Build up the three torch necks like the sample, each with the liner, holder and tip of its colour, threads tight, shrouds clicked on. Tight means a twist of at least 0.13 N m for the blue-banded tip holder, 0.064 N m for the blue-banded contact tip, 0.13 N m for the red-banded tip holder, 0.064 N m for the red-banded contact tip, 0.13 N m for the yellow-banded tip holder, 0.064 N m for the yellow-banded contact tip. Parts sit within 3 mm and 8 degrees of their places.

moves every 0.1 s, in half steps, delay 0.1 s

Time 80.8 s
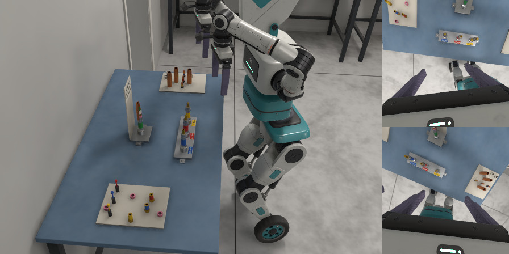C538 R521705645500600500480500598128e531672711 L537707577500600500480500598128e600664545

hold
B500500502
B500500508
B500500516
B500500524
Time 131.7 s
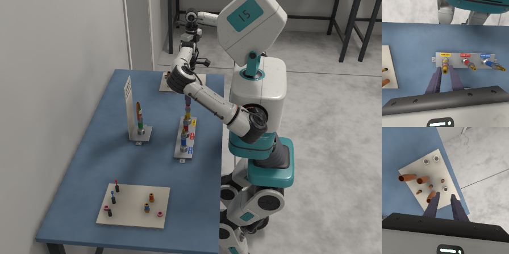C538 R509768733500600500560500580036e583714724 L506760624500600500519500402025e501683550

L500500500500398500475
L498498501500408500500
L500498500500426500500
L500500500500458500500
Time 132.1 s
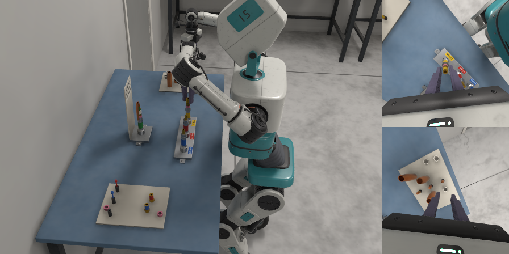C538 R509768733500600500560500580036e583714724 L506760624500600500582500442025e506677550

hold
hold
hold
hold
L500500500500530500500
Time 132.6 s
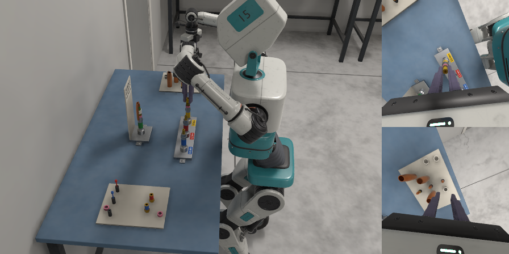C538 R509768733500600500560500580036e583714724 L506760624500600500591500459015e507676551

L500500500500564500500
L500500500500584500500
L500500500500596500500
L500500500500600500500
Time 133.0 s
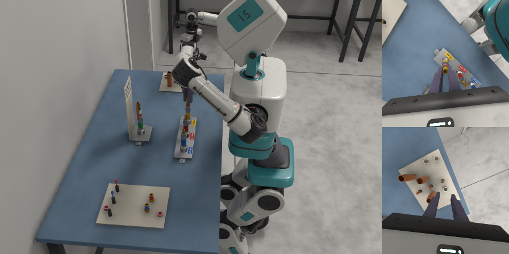C538 R509768733500600500560500580036e583714724 L506760624500600500567500426015e504679550

L500500500500602500500
L500500500500602500500
L500500500500600500500
L500500500500600500500
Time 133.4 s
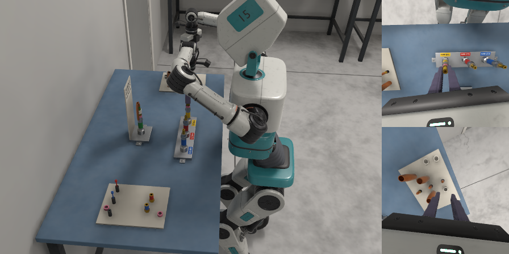C538 R509768733500600500560500580036e583714724 L506760624500600500495500400015e500686549

L502500499500602500500
L502500499500602500500
L500500500500602500500
L499500498500602500500
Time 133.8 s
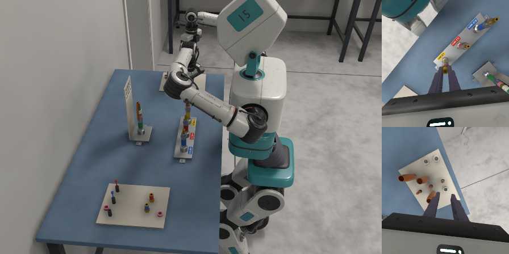C538 R509768733500600500560500580036e583714724 L506760624500600500426500432015e497691550

L499500498500600500500
L499500498498600501500
L499500498498602501500
L499500498500602500500
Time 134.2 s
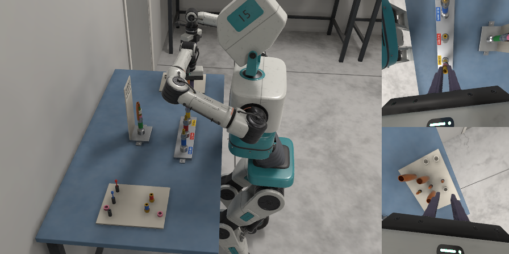C538 R509768733500600500560500580036e583714724 L506760624500600500400500503015e495697550

L499500498500602500500
L499500498498602501500e497510503
L499500498498600501500
L499500498500600500500
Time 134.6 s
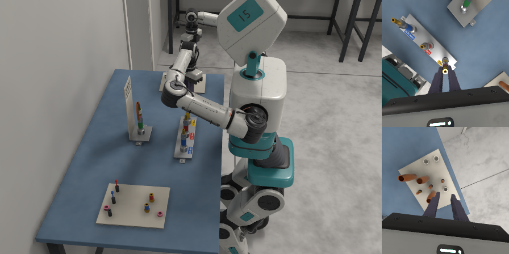C538 R509768733500600500560500580036e583714724 L506760624500600500432500573015e493701550

L497500499500602500500
L497500499500602500500
L497500499500602500500
L498500501500602500500
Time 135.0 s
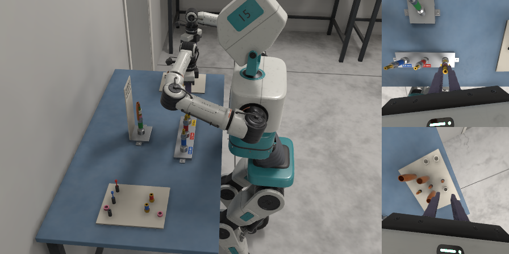C538 R509768733500600500560500580036e583714724 L506760624500600500503500600015e492704551

L498500501501600502500
L498500501501600502500
L498500501500600500514
L498500501500586500510
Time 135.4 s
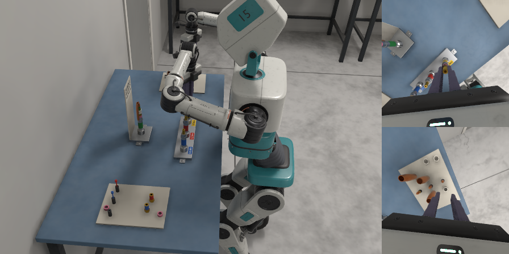C538 R509768733500600500560500580036e583714724 L506760624500600500572500569015e492707551

L498500501501564502500
L498500501501522502500
L502502499500478500500
L502500499500436500500
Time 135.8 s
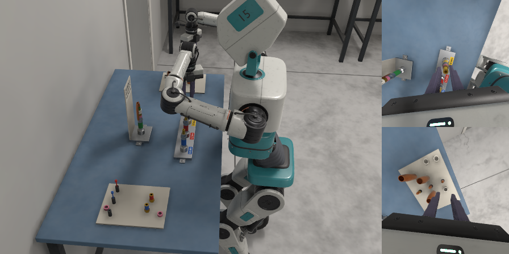C538 R509768733500600500560500580036e583714724 L506760624500600500595500531025e492709552

L500500500500408500500
L500500500500396500500
L500500500500394500500
L501500502500396500500
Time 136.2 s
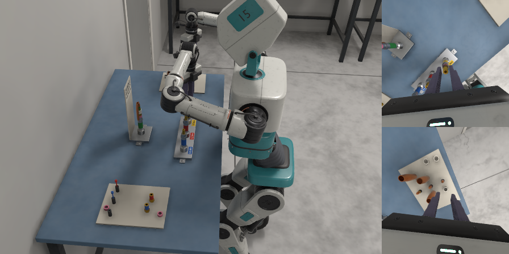C538 R509768733500600500560500580036e583714724 L506760624500600500559500581025e492707552

L501500502502396499500
L500500500502394499500e504480494
L499500498500394500500
L500498500500396500500
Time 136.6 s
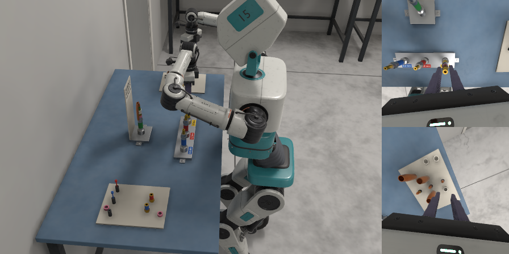C538 R509768733500600500560500580036e583714724 L506761624500600500482500598025e493703551

L501500502502396499500
L500500500500396500500
L501500497500396500500
L500500500500394500500
